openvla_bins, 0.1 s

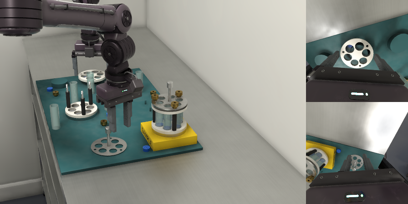R -87 59 1275, -1 90 44, -78 27 -56, 35. L -227 -110 1812, 0 90 44, 100 2 -3, 110. Base. Camera 748, 0 -90 -44

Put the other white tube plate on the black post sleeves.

128 128 128 128 128 128 82 127 128 129 128 128 128 255 128 128 128
